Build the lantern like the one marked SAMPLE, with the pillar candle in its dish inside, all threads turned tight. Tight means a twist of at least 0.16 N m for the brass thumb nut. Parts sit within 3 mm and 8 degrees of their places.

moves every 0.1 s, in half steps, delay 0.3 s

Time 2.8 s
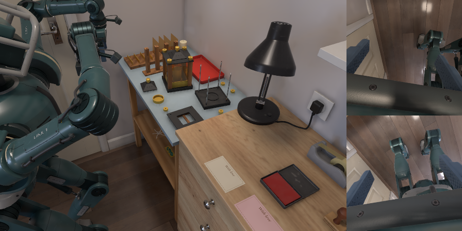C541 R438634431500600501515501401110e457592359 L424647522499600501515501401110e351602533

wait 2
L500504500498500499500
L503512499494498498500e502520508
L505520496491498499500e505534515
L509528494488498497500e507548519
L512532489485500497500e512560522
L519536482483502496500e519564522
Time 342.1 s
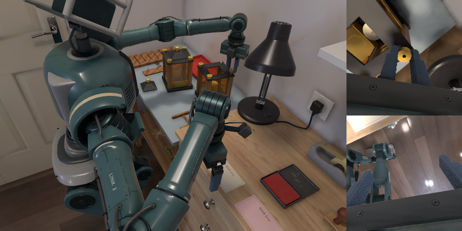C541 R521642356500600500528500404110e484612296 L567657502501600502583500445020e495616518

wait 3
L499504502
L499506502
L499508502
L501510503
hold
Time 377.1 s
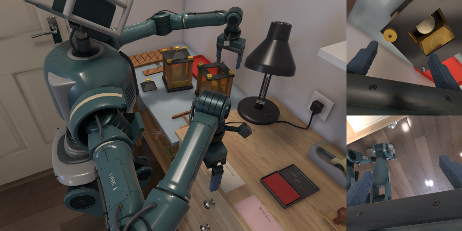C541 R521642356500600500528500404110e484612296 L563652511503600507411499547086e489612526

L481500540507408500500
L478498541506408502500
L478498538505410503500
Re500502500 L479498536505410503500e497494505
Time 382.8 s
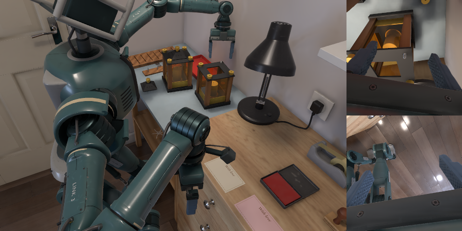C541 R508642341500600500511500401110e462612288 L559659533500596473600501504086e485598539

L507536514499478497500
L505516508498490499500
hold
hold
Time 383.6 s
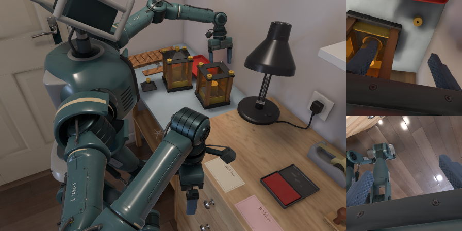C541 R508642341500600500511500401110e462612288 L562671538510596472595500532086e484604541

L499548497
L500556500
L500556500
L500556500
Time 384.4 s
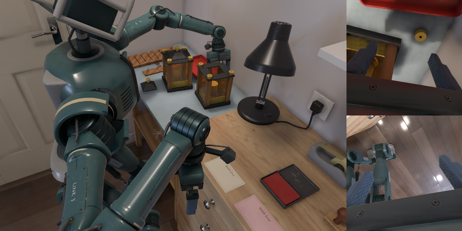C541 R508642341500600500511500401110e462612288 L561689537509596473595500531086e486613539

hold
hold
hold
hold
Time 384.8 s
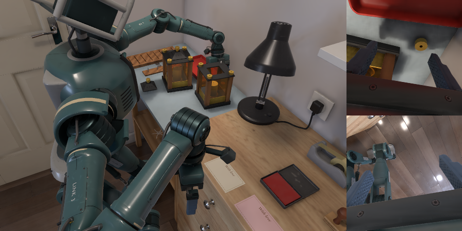C541 R508642341500600500511500401110e462612288 L561693537510596473595499532086e487615539

L502508501
L502516501497500501500
L502526501
L500528500
L500526500
L500522500
hold
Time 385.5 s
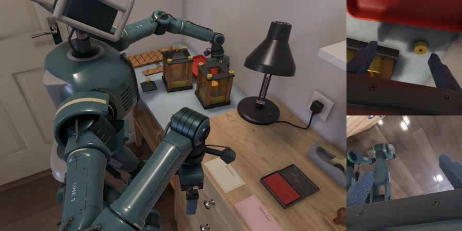C541 R508642341500600500511500401110e462612288 L562697537510596472595500532086e488618538

L500504500
hold
L500500500500500500460
L500500500500500500460
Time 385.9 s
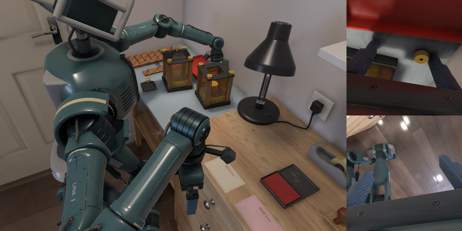C541 R508642341500600500511500401110e462612288 L562701537510596472595500532086e488620537

L500500500500500500460
L500500500500500500460
L500500500500500500460
L500500500500500500462
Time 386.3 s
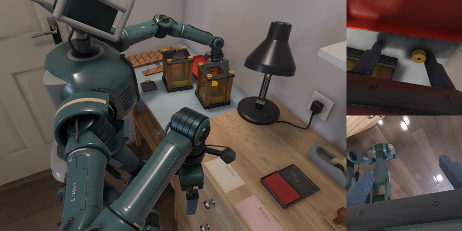C541 R508642341500600500511500401110e462612288 L562701537510596472595500532063e488620537

hold
hold
hold
hold
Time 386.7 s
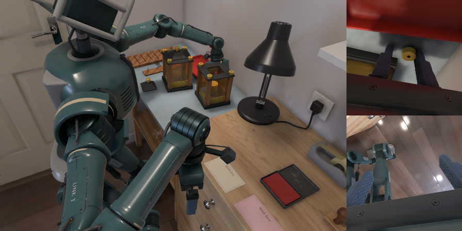C541 R508642341500600500511500401110e462612288 L562701537510596472595500532027e488620537

hold
L499500502500500500494
hold
L500500500
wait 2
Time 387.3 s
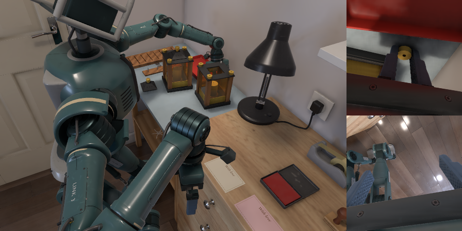C541 R508642341500600500511500401110e462612288 L562701537510596472595500532020e488620537

hold
L500486500
L500468500
L500438500
Re500500500 L500414500e487452513
L500396500e487446513
L500390500500502500500e485446509
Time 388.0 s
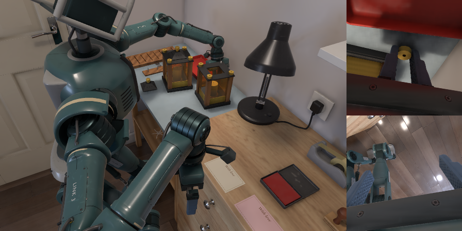C541 R508642341500600500511500401110e462612288 L562696537510596472595500532020e487617539

L500388500e487450506
L500390500
L499402494500496500500
L497418486500488500500
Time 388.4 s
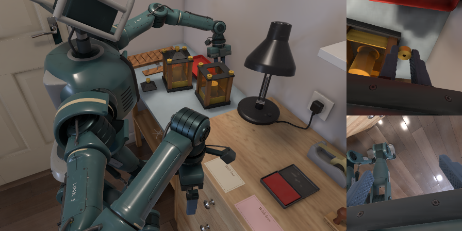C541 R508642341500600500511500401110e462612288 L562675537510596472595499531020e483605541

L490438467500466500500
L484452451500446500500e452464522
L485468454498448499500e457470518
L490482467498464499500
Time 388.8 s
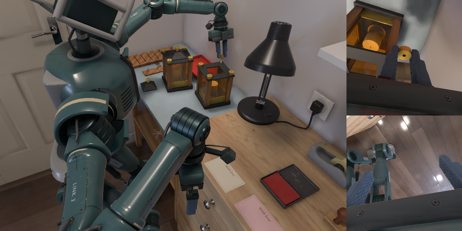C541 R508642341500600500511500401110e462612288 L561656535512596473593499538020e479598543

L495494485497480501500
L499498494
hold
hold
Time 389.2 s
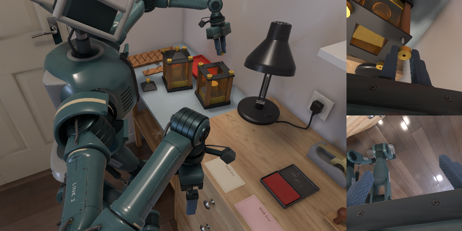C541 R508642341500600500511500401110e462612288 L559650527521595479576498565020e472593545

hold
L500504500
L501510498
L501512498
L504512498
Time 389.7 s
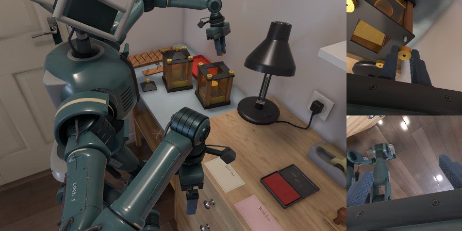C541 R508642341500600500511500401110e462612288 L559650527521595478575499566020e472594545

L504510498
L504510498499500502500
L501512498
L501512498
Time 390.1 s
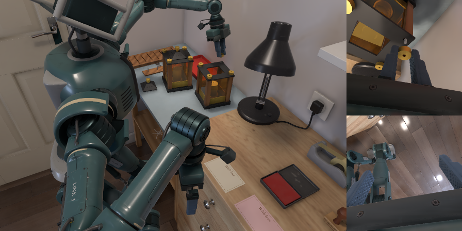C541 R508642341500600500511500401110e462612288 L559652527521595478575499566020e473594545

L501512498
L501510498
L501510498
L500508500
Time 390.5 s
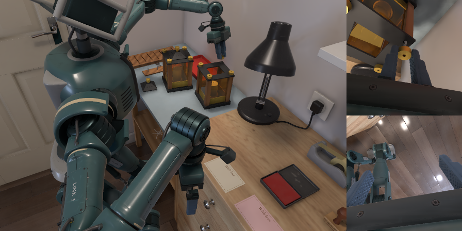C541 R508642341500600500511500401110e462612288 L559655526520595478575500566020e474595545

L500508500
L500508500
L500510500
L500510500
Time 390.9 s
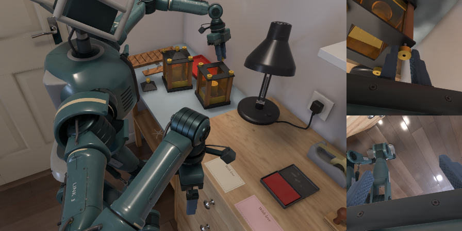C541 R508642341500600500511500401110e462612288 L560657526520595478575499566020e474596545

L500510500
hold
L500500500
hold
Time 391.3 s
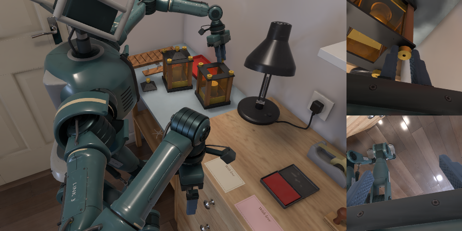C541 R508642341500600500511500401110e462612288 L560658526520595478575499566020e474597545

hold
hold
hold
hold
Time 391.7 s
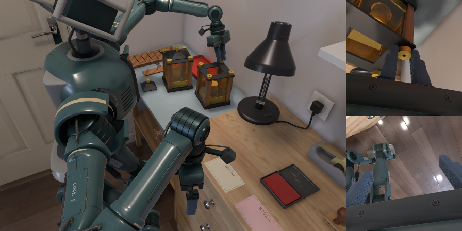C541 R508642341500600500511500401110e462612288 L560659526520595478575499566020e474597545

L500500500500500500515
hold
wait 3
L499502502504500505500
L499504502514500512500
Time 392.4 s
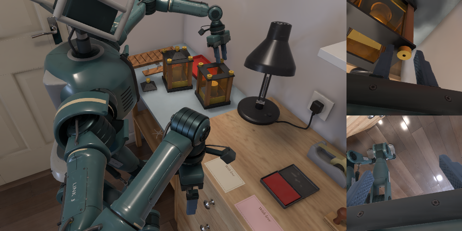C541 R508642341500600500511500401110e462612288 L560659526520595478575499566035e474597545

L500508500525496524500
L497510501537488534500e565486452
L497508501531470532500
L497504501517446518500
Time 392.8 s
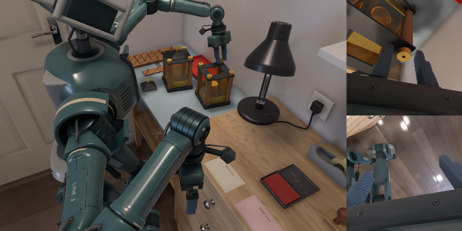C541 R508642341500600500511500401110e462612288 L559659526512598487575500567035e479595542

L499500502504440505500
L500500500500456500500
L500500500500476500500
hold
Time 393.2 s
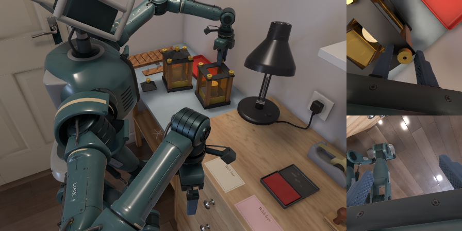C541 R508642341500600500511500401110e462612288 L559660527498600502550499587035e487593536

hold
L500500500500508500478
L502500501498546499500
L501500503498588499482e498504503
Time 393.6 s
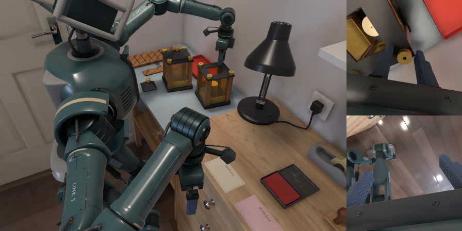C541 R508642341500600500511500401110e462612288 L559660527498600502540499592035e487593536

L499500502498612499500
L500500500500618500500
L500500500500618500500e501510503
L501500498498618499496
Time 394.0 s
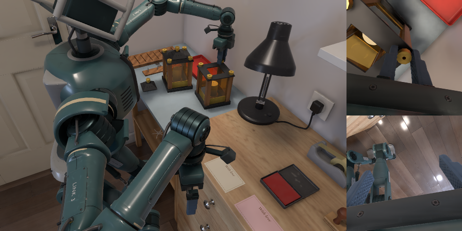C541 R508642341500600500511500401110e462612288 L559660527499600502581500559022e486594536

L498500499498618499500e501504503
L498500499499616502500
L498500499499618502500
L497500498499618502500e499506502
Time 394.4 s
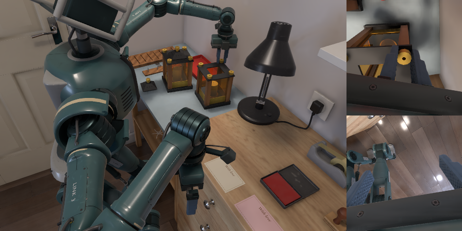C541 R508642341500600500511500401110e462612288 L559660527499600502598501479021e486596537

L497500498500618500500
L496500499500618500500
L496500499499618502500e498508503
L494500501499616502500
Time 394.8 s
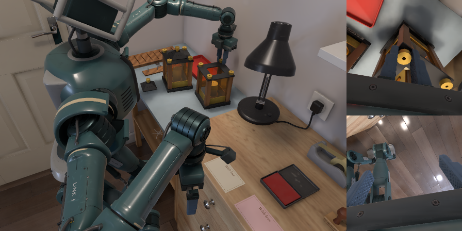C541 R508642341500600500511500401110e462612288 L560660527499600502549502413021e486597537

L494500501499618502500
L496500502499618502500e500504500
L496500502499618502500
L495500504502616501500
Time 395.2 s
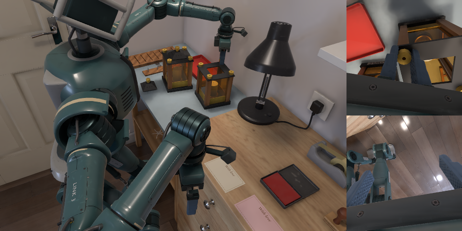C541 R508642341500600500511500401110e462612288 L560660526500600502468502405021e486600538

L495500504500618500500e501504503
L497500505500616500500
L497500505500616500500
L497500505500616500500e502504501
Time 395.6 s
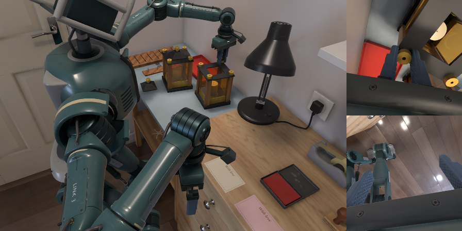C541 R508642341500600500511500401110e462612288 L560660526499600501408500462021e486601538

L498500506500618500500
L498498506500610500500
L499498504500570500500
hold
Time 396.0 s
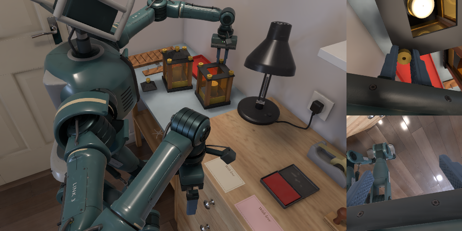C541 R508642341500600500511500401110e462612288 L559660526499600501410498543021e486602538

L499498504501504498500
hold
hold
L500498507502452501515e502490497
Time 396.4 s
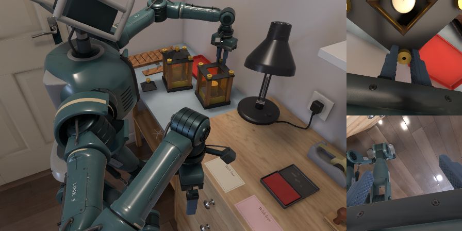C541 R508642341500600500511500401110e462612288 L559660526499600501428498569021e486603539

L500498507502404501509
L499498504502382501500
L500500500500382500500e498492499
L500500500501382498500
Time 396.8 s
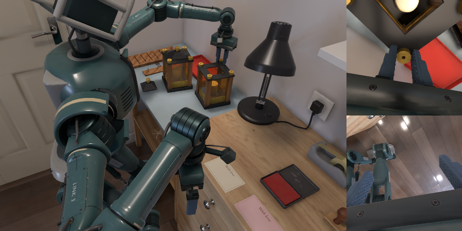C541 R508642341500600500511500401110e462612288 L559660527499600502410498543030e486601539

L500498500503382499500
L500500500502382501500
L500500500500382500500e504494498
L500500500500382500500
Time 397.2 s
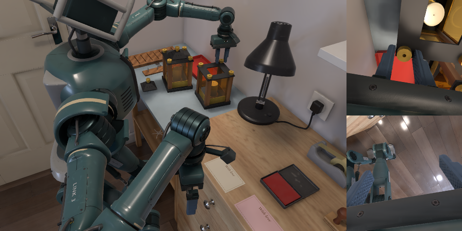C541 R508642341500600500511500401110e462612288 L559660527499600502408500461030e486600538

L501500498500382500500e503486495
L500502500502382501500
L500500500502382501500
L500500500500382500500
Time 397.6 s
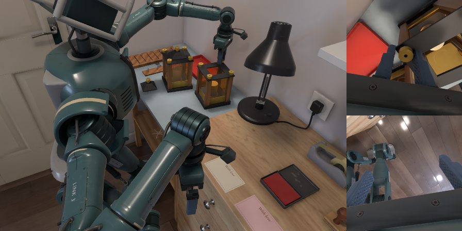C541 R508642341500600500511500401110e462612288 L559660527499600502468501405030e486599538

L500500500501384498500e501492498
L500500500503384499500
L501498498500384500500
L500500500500382500500e502492497
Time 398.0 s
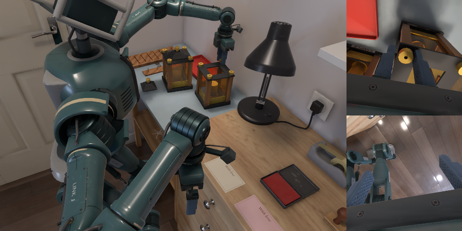C541 R508642341500600500511500401110e462612288 L559660527499600502550502413030e486598538

L499500502500382500500
L500500500502382501500
L500500500500382500500e499490497
L500502500503382499500
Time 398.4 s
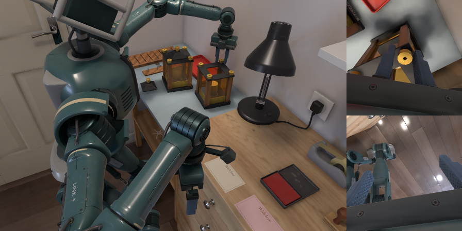C541 R508642341500600500511500401110e462612288 L559660527499600502595502469030e486597537

L501500498503384499500
L501500498500384500500e501490496
L500500500500398500484
L500498500500474500500
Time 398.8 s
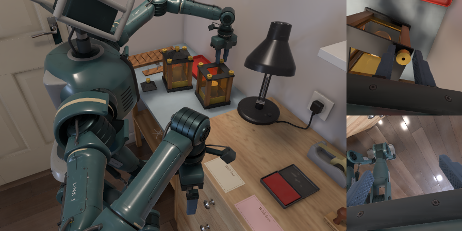C541 R508642341500600500511500401110e462612288 L559660527499600502581500559030e486595536

L500500500500560500490
L501500503498608499500e498506503
L499500504500618500500
L499500504500620500496
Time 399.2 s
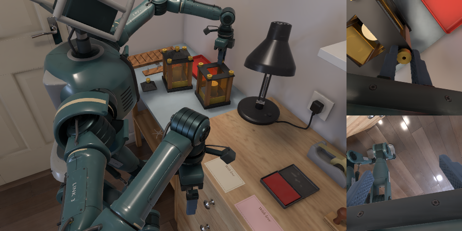C541 R508642341500600500511500401110e462612288 L559660527499600502566500575021e487594536

L498500503500620500500
L498500503500620500500e499508504
L498500503499618502500
L498500503499618502500e499504502
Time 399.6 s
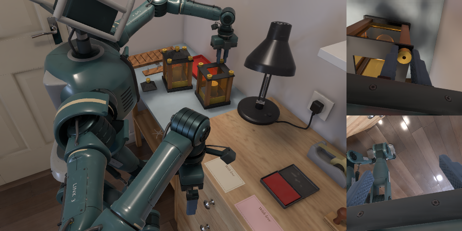C541 R508642341500600500511500401110e462612288 L559660527499600502600501501021e486596537

L498500503499620502500
L498498503500620500500
L498498503500620500500e499502502
L498498503499618502500
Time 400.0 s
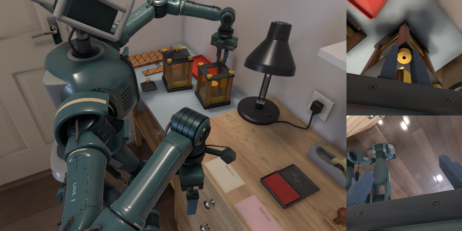C541 R508642341500600500511500401110e462612288 L559660527499600502567502426021e486597537

L497498505499618502500
L497498505499618502500
L497498505500618500500e498504503
L497498505500618500500
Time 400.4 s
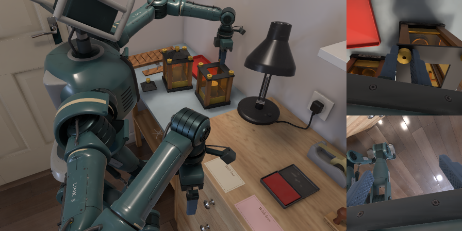C541 R508642341500600500511500401110e462612288 L559660526499600502489502401021e486599538

L497498505500620500500e499502502
L497498505500620500500
L498498506500618500500
L498498506500618500500e499502502
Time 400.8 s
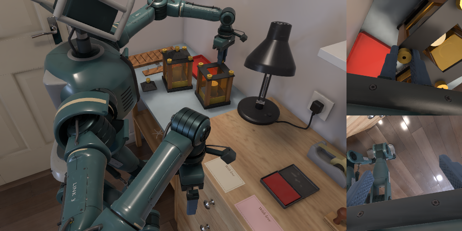C541 R508642341500600500511500401110e462612288 L559660526499600502418500442021e486600538

L498498506500618500500
L498498506500618500500
L498498506500610500500e499504502
L498498506500572500500
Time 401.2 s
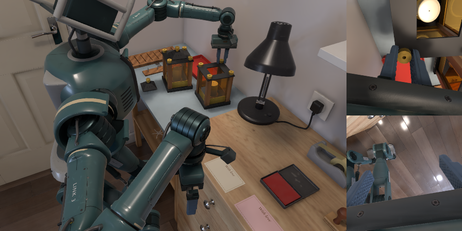C541 R508642341500600500511500401110e462612288 L559660526499600502403499522021e486601538

L498498506500530500500
hold
hold
L500500500
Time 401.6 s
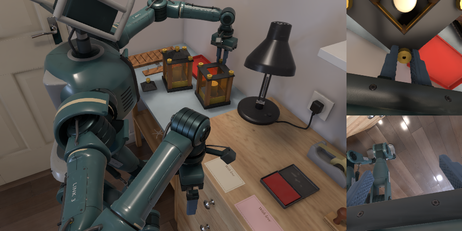C541 R508642341500600500511500401110e462612288 L559660526499600502427498569021e486602538

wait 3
L498500503502454501515
L498498506502406501509
L499498504502384501500e498492499
L500500500503382499500
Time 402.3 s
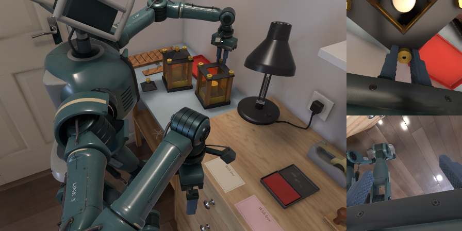C541 R508642341500600500511500401110e462612288 L559660527499600502420498560024e486602538

L501500498503382499500
L500500500500382500500e498494499
L499500502500382500500
L500498500500382500500
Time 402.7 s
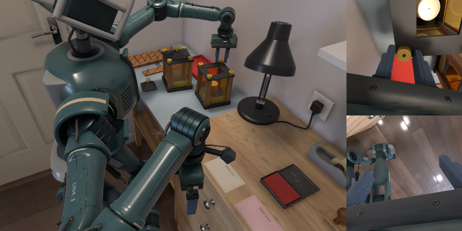C541 R508642341500600500511500401110e462612288 L559660527499600502402499481030e486601538

L501500498502384501500e499492497
L500500500502384501500
L500500500503382499500
L500500500501382498500e497494501
